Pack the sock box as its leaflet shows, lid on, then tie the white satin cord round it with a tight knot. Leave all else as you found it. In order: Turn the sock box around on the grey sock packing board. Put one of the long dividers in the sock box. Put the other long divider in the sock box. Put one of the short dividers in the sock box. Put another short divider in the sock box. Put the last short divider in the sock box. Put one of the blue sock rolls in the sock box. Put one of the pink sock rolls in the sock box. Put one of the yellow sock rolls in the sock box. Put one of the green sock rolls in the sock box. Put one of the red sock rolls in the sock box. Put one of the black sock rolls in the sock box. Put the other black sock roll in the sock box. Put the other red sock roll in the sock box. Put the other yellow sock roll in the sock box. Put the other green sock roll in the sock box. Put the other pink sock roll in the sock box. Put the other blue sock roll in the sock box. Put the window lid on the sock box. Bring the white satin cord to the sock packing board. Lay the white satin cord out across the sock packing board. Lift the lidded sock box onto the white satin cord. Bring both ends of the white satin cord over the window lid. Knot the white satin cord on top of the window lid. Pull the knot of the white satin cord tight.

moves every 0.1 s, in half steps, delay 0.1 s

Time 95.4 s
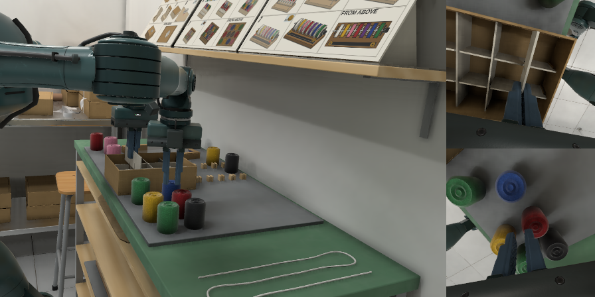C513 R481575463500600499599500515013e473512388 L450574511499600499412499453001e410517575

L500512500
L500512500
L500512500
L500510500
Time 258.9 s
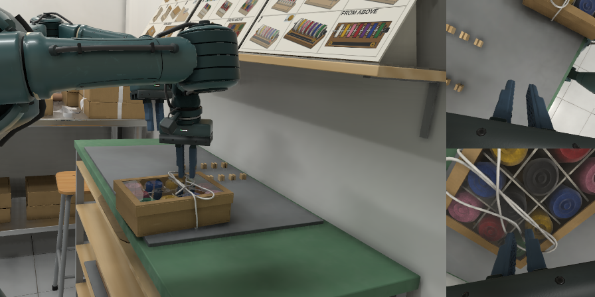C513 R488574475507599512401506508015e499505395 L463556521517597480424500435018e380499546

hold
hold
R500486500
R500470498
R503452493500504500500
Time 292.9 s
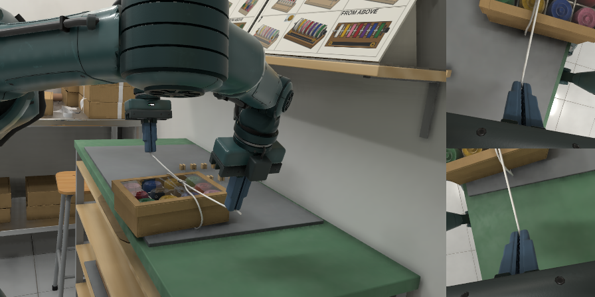C513 R513569419484595526586500550001e495501335 L463567505515595474414500449002e385506547

hold
R502500498 L498500502
R503500495 L497500505
R505500493 L495500507
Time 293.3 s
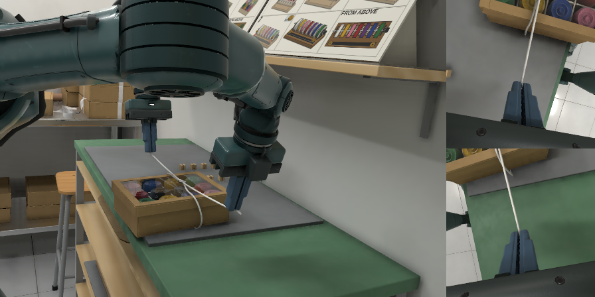C513 R513569419484595526586500550001e495501335 L463567505515595474414500449002e385506547

R506500491 L494498509
R506500489 L494500509
R506500489 L494500511
R506502489e497494496 L494500511502500500500
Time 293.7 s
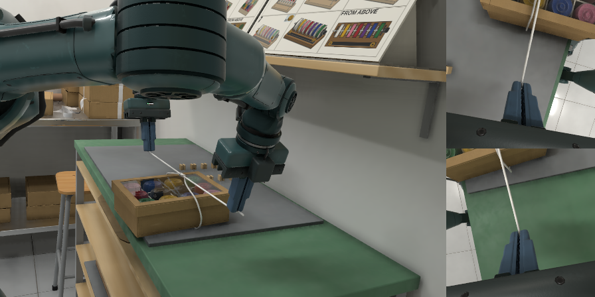C513 R514569417484595527586500550001e494502333 L462567507516595473414500449002e382506547

R508502488 L493500514
R509500486 L491502514
R500500500 L502500498500500500500
L504500497502500502500
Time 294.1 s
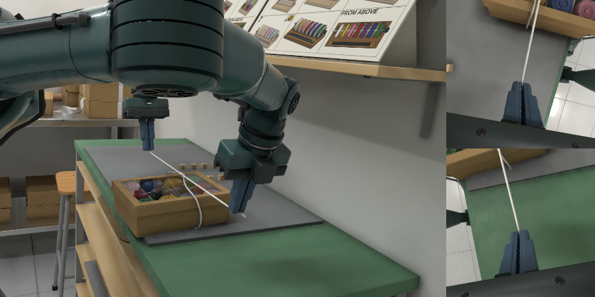C513 R515569416484595527586500551001e494501333 L461567508517595473414501450002e381506547

hold
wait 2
R500502500 L500500500
hold
hold
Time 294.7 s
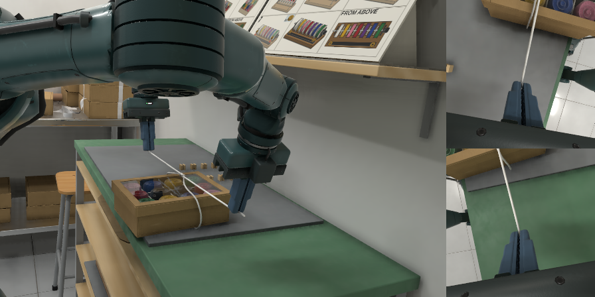C513 R514569416484595526586500550001e494501333 L461567507516595474414501450002e382506547

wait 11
R504502497 L498504502
R503504495 L497506505
R505506493 L495508507
R504508491 L494508509
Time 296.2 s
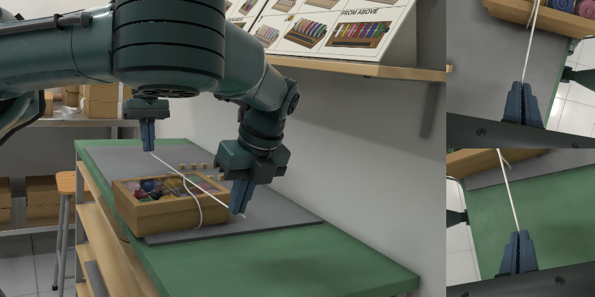C513 R515570416484595527586500550001e494501333 L461568508516595473414501450002e382507547

R506508489 L494508511
R506506489 L494506511
R508504490
hold
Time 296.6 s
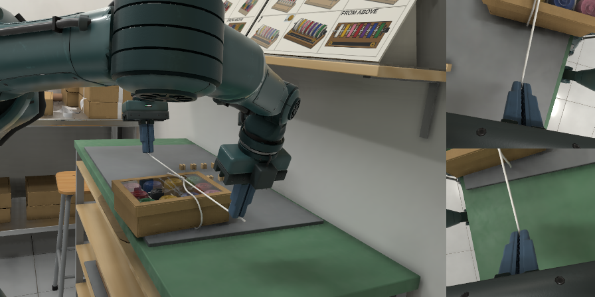C513 R515571415484595527586500551001e494502332 L461569508517595473413501450002e381507547

L496502509
hold
R505502493 L496504509
R500508498495500497500 L498510502505498503500
R495518507 L505518493505498505500
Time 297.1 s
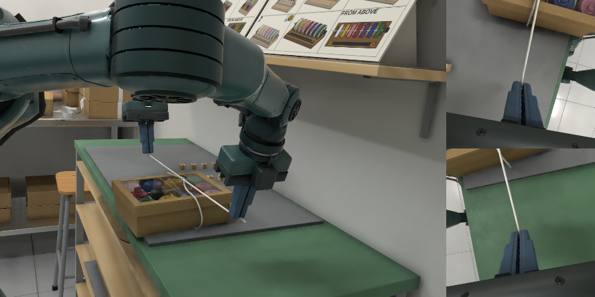C513 R515571416484595527586500551001e494502332 L461569508517595473413501450002e381507547

R489528518493500497500 L512528479505500505500
R483538530493500495500 L520536469505500503500
R480542534493500495500 L520542466507500503500
R480544533493500495500 L518544468507500505500
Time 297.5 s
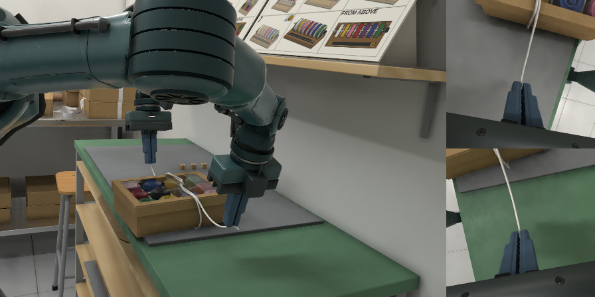C513 R512578420486596523586500551001e497502337 L464576503514596476414500449002e387508546

R485546525491500496500 L513546475509500506500
R489546518489500494500 L511546482509500506500
R494538511491500494500e511500536 L506538489509500504500e533502489
R497526507493500495528e507498525 L503528493507500503528
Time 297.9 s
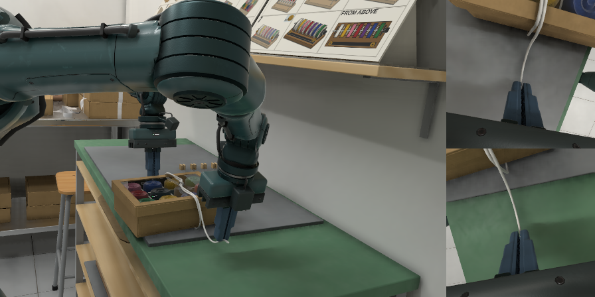C513 R509588425490598516586500551001e500504346 L466585498509598483414499449002e398510544

R498514502e503498514 L503512495
hold
hold
hold
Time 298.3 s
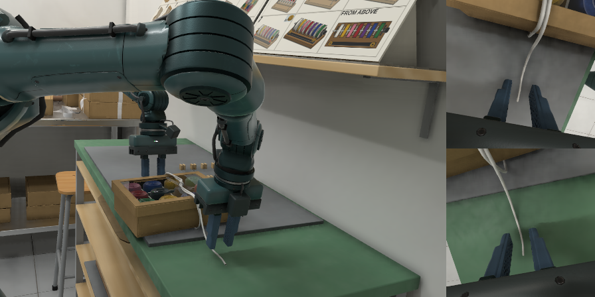C513 R509590426491599514586500551029e501504350 L467588498509599485414500449030e401511543

hold
R500498500
R500490500 L498492500
R500476500 L500478500
R500454500 L500456500
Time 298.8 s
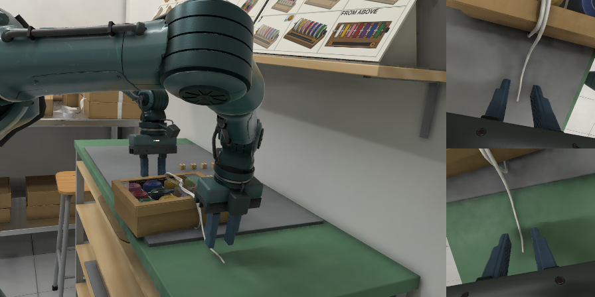C513 R509589426491599514586500551029e501503350 L467587498509598485414500449030e401511543

R496434499 L500440498
R480420494500498500500 L490426492500502500500
R465416489500494500500 L478418484500504502500e482460502
R451420481500492500500 L466420472500506502500e482456500
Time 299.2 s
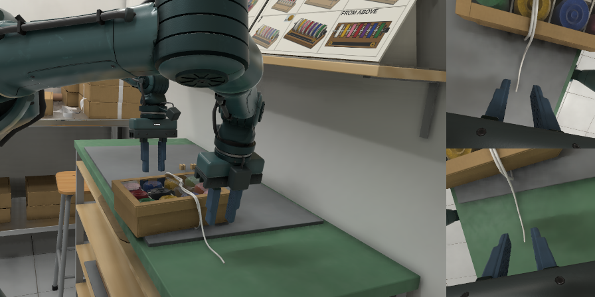C513 R506574425491599514586500551029e498496344 L465573497508598485413500450030e397503544

R443426479500492502500 L458428465500508500500
R443436479500492502500 L458440465500508500500
R450444483498492500500 L464448472500508500500
R465462489 L474464481
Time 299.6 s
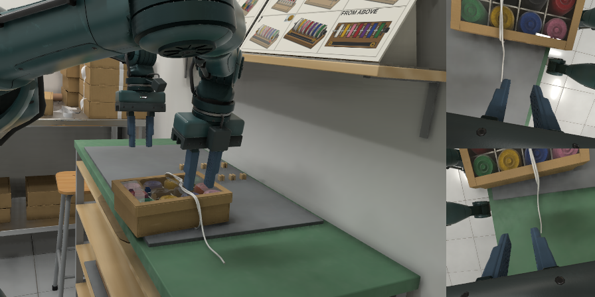C513 R495559420491599514583500556029e494491338 L457558490508599485411500455030e393497544

R480476492 L486478489
R491490496500498502500 L495492493498502502500
hold
L500500500
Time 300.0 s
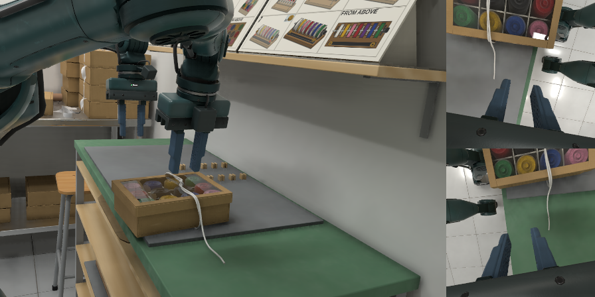C513 R491554419490599514581500558029e493490336 L454554487507599485410500457030e392496544

hold
hold
hold
hold
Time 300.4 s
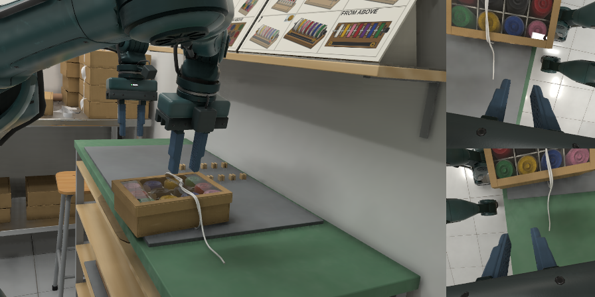C513 R491554419490599514581500558029e493490336 L454554488507599484410499457030e392496544

hold
hold
hold
hold
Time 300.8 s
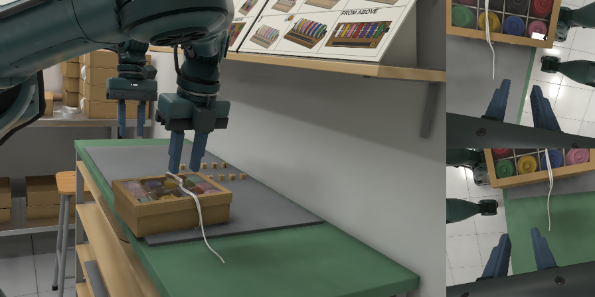C513 R491554419490599513581500558029e493490336 L454554488507599484410499457030e392496544

done
